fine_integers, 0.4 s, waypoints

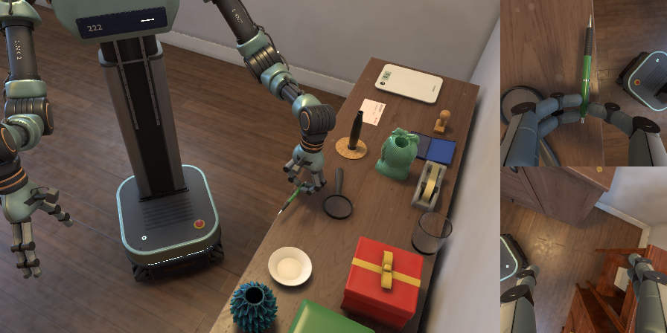R 645 -242 211, 34 15 -93, 88 -40 26, 126, tips 0 -75 146, 12 74 147, -12 74 147. L 530 379 40, 9 -12 -99, -80 -60 0, 7, tips 0 13 129, 12 -10 131, -12 -11 130. Camera 1225 7 964, -65 20 -73, 30 95 0
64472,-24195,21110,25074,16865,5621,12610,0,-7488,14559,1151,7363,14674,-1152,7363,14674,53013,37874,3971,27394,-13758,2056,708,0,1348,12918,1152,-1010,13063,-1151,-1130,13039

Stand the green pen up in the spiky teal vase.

64433,-24186,14954,25071,16861,5631,12610,0,-7487,14559,1152,7360,14675,-1151,7360,14675,53038,37877,3997,27383,-13744,2043,0,0,1162,12775,1152,-666,12891,-1151,-883,12936
